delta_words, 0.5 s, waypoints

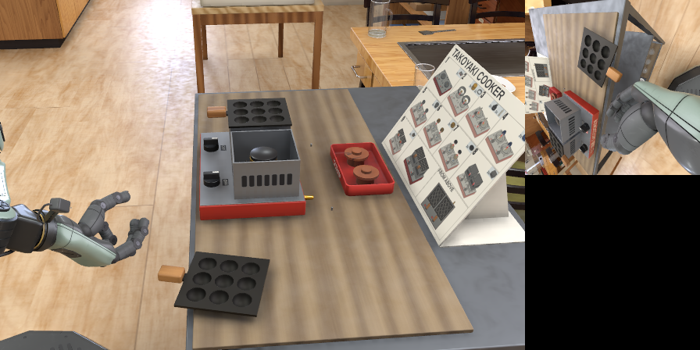R -241 604 833, 42 0 91, 37 91 -17, 37, tips 19 28 149, 31 84 150, 8 84 149, -14 49 80. Camera 719, 0 53 85, 100 0 0

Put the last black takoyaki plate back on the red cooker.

R right 40 down 81 near 131 tipaway 1 open 1t500499500i500500500m500499500r500500500
